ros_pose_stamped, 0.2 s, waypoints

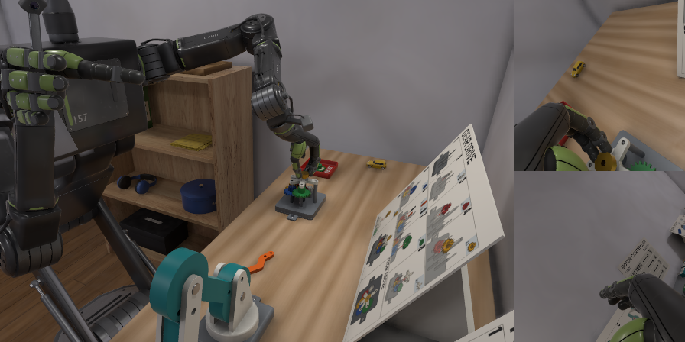R 538 -248 428, 95 32 -2, 32 -92 23, 96, tips 15 -12 123, 21 106 124, 4 106 125, -13 107 122, -28 104 102. L 508 281 99, 0 0 -100, -31 -95 0, 16, tips 16 -31 124, 24 -62 125, 6 -62 125, -10 -43 56, -22 -42 51. Base. Camera 878 -458 491, -52 74 -43, 82 57 -1
right_pose: {position: {x: 0.5377, y: -0.2481, z: 0.4282}, orientation: {x: -0.687, y: -0.197, z: -0.699, w: 0.032}}
right_gripper: {position: 0.0960}
right_thumb: {thumb_x: 0.0150, thumb_y: -0.0120, thumb_z: 0.1231}
right_index: {index_x: 0.0211, index_y: 0.1057, index_z: 0.1242}
right_middle: {middle_x: 0.0039, middle_y: 0.1062, middle_z: 0.1253}
right_ring: {ring_x: -0.0125, ring_y: 0.1067, ring_z: 0.1216}
right_little: {little_x: -0.0281, little_y: 0.1044, little_z: 0.1022}
left_pose: {position: {x: 0.5080, y: 0.2809, z: 0.0994}, orientation: {x: 0.988, y: -0.155, z: 0.000, w: 0.001}}
left_gripper: {position: 0.0161}
left_thumb: {thumb_x: 0.0159, thumb_y: -0.0307, thumb_z: 0.1240}
left_index: {index_x: 0.0242, index_y: -0.0620, index_z: 0.1252}
left_middle: {middle_x: 0.0063, middle_y: -0.0616, middle_z: 0.1254}
left_ring: {ring_x: -0.0103, ring_y: -0.0429, ring_z: 0.0561}
left_little: {little_x: -0.0216, little_y: -0.0417, little_z: 0.0507}
base: {forward: 0.0000, left: 0.0000, turn_left: 0.000}

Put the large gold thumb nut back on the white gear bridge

right_pose: {position: {x: 0.5379, y: -0.2484, z: 0.4281}, orientation: {x: -0.687, y: -0.197, z: -0.699, w: 0.032}}
left_pose: {position: {x: 0.5068, y: 0.2825, z: 0.0994}, orientation: {x: 0.851, y: -0.524, z: 0.002, w: 0.001}}
left_gripper: {position: 0.0014}
left_thumb: {thumb_x: 0.0178, thumb_y: -0.0576, thumb_z: 0.1130}
left_index: {index_x: 0.0212, index_y: -0.0470, index_z: 0.1192}
left_middle: {middle_x: 0.0053, middle_y: -0.0487, middle_z: 0.1196}
left_ring: {ring_x: -0.0105, ring_y: -0.0431, ring_z: 0.0555}
left_little: {little_x: -0.0210, little_y: -0.0408, little_z: 0.0514}
base: {forward: 0.0002, left: -0.0001, turn_left: -0.001}
